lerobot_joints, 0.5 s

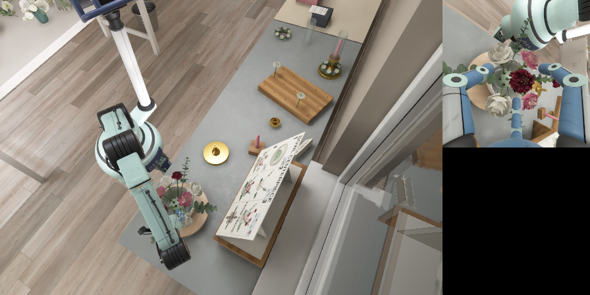R joints 30 45 72 3 108 -121, 360 -210 227, -66 41 -63, 18 90 39, 85, tips 0 -51 147, 44 25 146, -44 25 146. Torso joints 303. Base. Camera 758 -326 1236, -30 40 -87, 86 50 -7
{"j1.pos": 30.3, "j2.pos": 45.4, "j3.pos": 72.1, "j4.pos": 3.1, "j5.pos": 108.2, "j6.pos": -120.9, "grip.pos": 60, "thumb_x.pos": 0.0, "thumb_y.pos": -50.9, "thumb_z.pos": 146.5, "index_x.pos": 43.9, "index_y.pos": 25.4, "index_z.pos": 146.4, "middle_x.pos": -43.7, "middle_y.pos": 25.4, "middle_z.pos": 146.4, "t1.pos": 303.4, "forward.pos": 0.0, "left.pos": 0.0, "turn_left.pos": 0.0}

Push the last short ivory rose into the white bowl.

{"j1.pos": 30.5, "j2.pos": 42.4, "j3.pos": 72.5, "j4.pos": 3.0, "j5.pos": 105.7, "j6.pos": -120.8, "grip.pos": 61, "thumb_x.pos": 0.0, "thumb_y.pos": -51.1, "thumb_z.pos": 146.5, "index_x.pos": 43.9, "index_y.pos": 25.8, "index_z.pos": 146.4, "middle_x.pos": -44.6, "middle_y.pos": 25.9, "middle_z.pos": 146.4, "t1.pos": 303.4, "forward.pos": 0.0, "left.pos": 0.2, "turn_left.pos": 0.0}
